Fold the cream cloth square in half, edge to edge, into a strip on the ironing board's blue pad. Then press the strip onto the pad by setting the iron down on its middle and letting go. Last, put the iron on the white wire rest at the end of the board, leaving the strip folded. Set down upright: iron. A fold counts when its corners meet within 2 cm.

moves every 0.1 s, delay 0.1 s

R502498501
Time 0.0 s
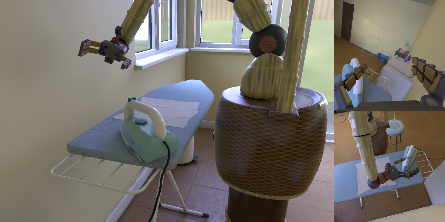C519 R447522465496507400408462501132e516440509

hold
R503497504501500502500
R505496509503501504500
R508494515505502505500
R512493520507502507500
R515492525509502510500
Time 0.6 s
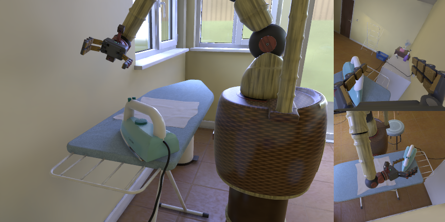C519 R448522468494511401409458501132e519437510

R518492530512502511500
R521491535514502513500
R526490539516501514500
R531491542518501515500
R535492545520501515500
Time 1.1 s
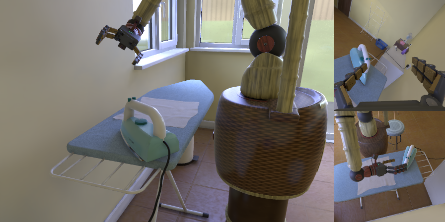C519 R457518484486529406420440493132e534426513

R539492546522500515500
R543493547524498515500
R547494547526497515500
R550495546527497513500
R553495545527496511500
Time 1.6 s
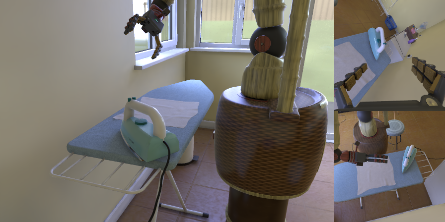C519 R478515509473558423440427467132e560412508

R555496542528495510500
R556496539528494508500
R556496535528493506500
R555497532527493503500
R553498529525493501500
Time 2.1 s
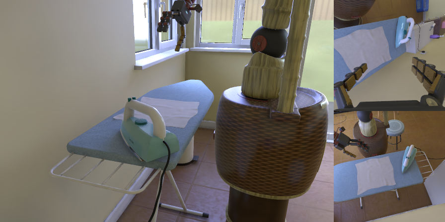C519 R506514530464582455457442431132e585405490

R550497525523493500500
R547497521522493499500
R543497517520494498500
R538497514517495497500
R532497511514496496500
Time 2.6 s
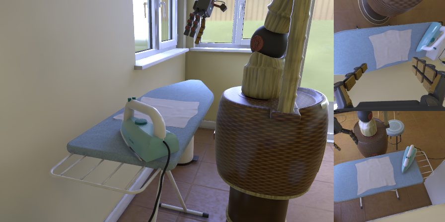C519 R531513542465593486467474409132e598405468

R525497508511496496500
R519497506508497497500
R513498504505498498500
R507499503503499499500
Re500486502
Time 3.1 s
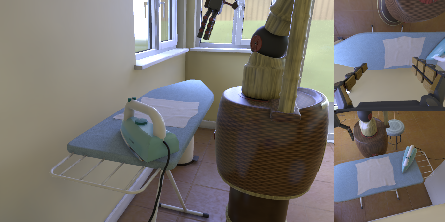C519 R543512546470595501472492404132e601407458

R501499500500500500500
hold
hold
hold
hold
R502499501
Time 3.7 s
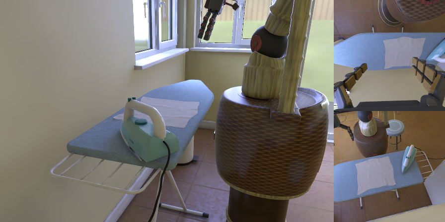C519 R543513546470595501472492404132e601407458

R502502501e500504500
R502508501e500510500
R502515500e500517500
R501521500e500520501
R501526500e499521502
R502525500e499521502
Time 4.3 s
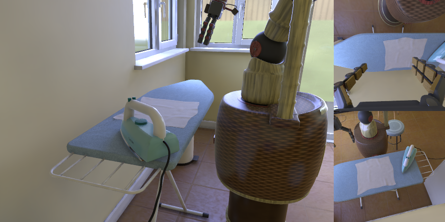C519 R543519546470595501472492404132e601413458

R502521500e500521500
R501519500e500521500
R501518500e500521499
R501519500e500521500
R502520500e500521500
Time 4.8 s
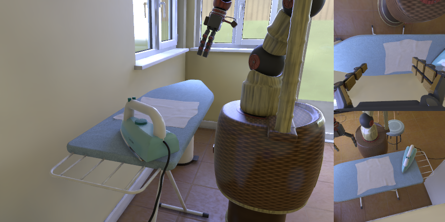C519 R543531546470595501472492404132e601424458

R502520500e500521500
R501519500e500521500
R501519500e500521500
R501519500e500521499
R502519500e500521500
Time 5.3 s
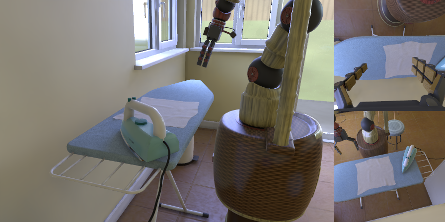C519 R543542546470595501472492404132e601435458

R501519500e500521500
R501519500e500521499
R501518500e500521499
R502515500e501521498
R502510500e501518497
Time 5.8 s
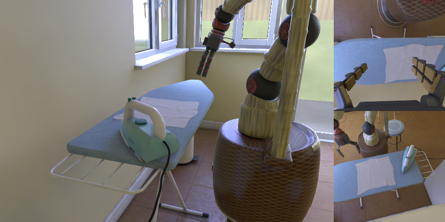C519 R543553546470595501472492404132e601446458

R502504500
hold
R501498500500500500500
hold
hold
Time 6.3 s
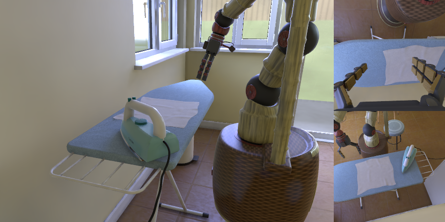C519 R543556546470595500473492404132e601450458

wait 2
R500504502500500500460
R498510503500500500460
R496517504501500500460
R495521504
R494522504
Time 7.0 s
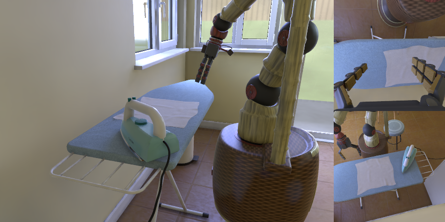C519 R542562547471596501473493404130e600450461

R494522504501500501460
R494523505501500501460
R495522504501500500460
R496518504501500500460
R497513503500500501460
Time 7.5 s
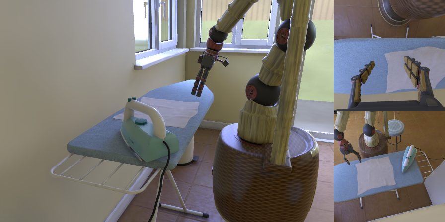C519 R538574550471596502473494404089e596450471

R499506501500500501465
R500501500
hold
hold
hold
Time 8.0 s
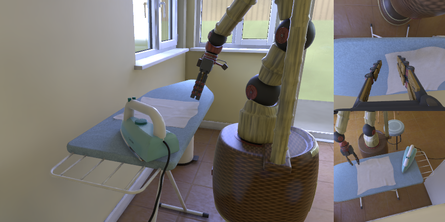C519 R537577550470595502473493404049e595450474

hold
R501498500
R502497500
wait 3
R500500500
R498506500500501500500
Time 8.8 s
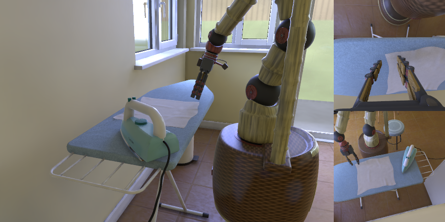C519 R537576550470595502473494404049e595450473

R495512500
R494515499
R495512500
R498507500
R499504500
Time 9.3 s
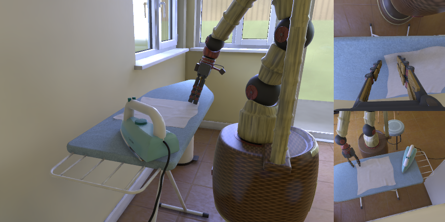C519 R535582550470595502472493404050e593450478

hold
R500502500501500500491
R500502498
R499502496500500500483
R499502495499500501500
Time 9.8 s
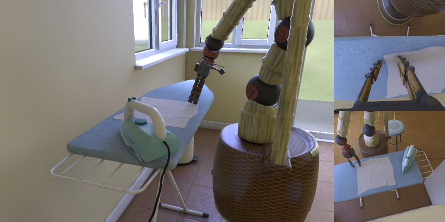C519 R535582550471596502472493404050e593450478

R499502494498500501474
R499502493498500501500
R499502492497500501470
R499502493497500501500
R500502495496500501490
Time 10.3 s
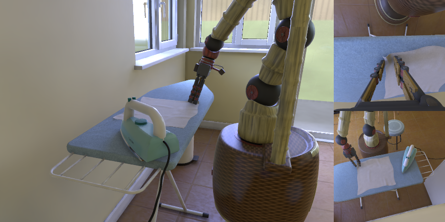C519 R534582547470595499472490405025e593450478

R500502497496500502490
R500502497495500502491
R500501495495500502492
R500501495495500502492
R500502495496500502500
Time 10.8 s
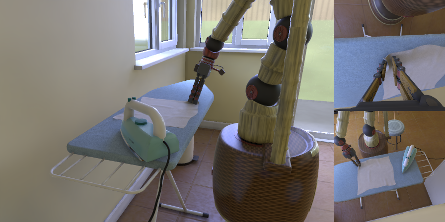C519 R533582546467594492472482406017e592450481

hold
R500503496498500500490
R500503496498500500480
hold
R501498500500500500500
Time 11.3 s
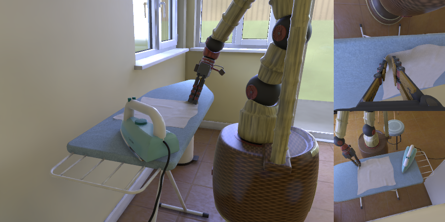C519 R533583546466594490472480406012e591450482

R501497501
hold
hold
hold
hold
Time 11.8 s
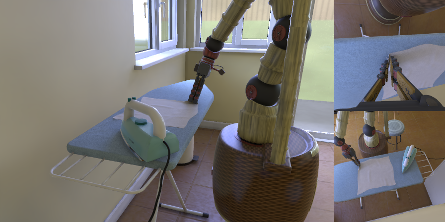C519 R533582546467594490472480406003e591450482

hold
R501494500501500500500
R501487498502500500500
R500475495503500499500
R499465491504500499500
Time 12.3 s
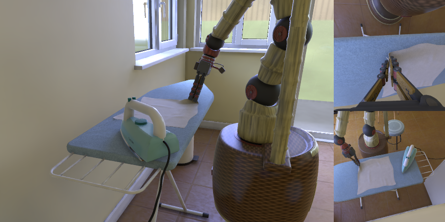C519 R533579545467594491472481406002e592450479

R497458485505500498500
R495457477506499498500
R492460470507499498500
R491465465508500498500
R490473461507500498500
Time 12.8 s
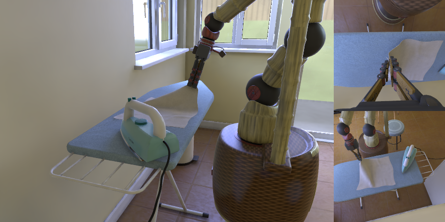C519 R530559534470595503471494404002e607451459

R490479460507499498500
R490487461507499498500
R491493463506499498500
R491498464506499498500
R490503465506500498500
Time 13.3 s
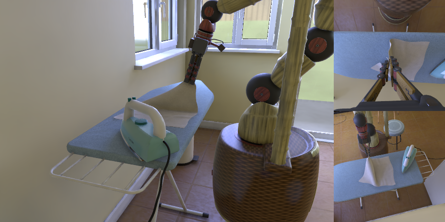C519 R525551514474595516472509405002e632456461

R490507465506500498500
R491512466507499498500
R492517466508499498500
R492522466508499497500
R492529467508499497500
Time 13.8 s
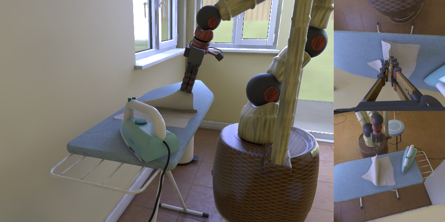C519 R520557496478593531472524407002e633455484

R492535469509500497500
R494537475509500497500
R496535482508500497500
R499527490506499498500
R501517495504499499500
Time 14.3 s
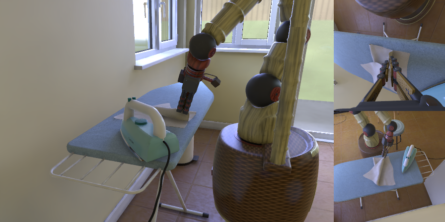C519 R516575482483587546474541412002e605451487

R502507499
hold
hold
R501499500
R501499500500500500523
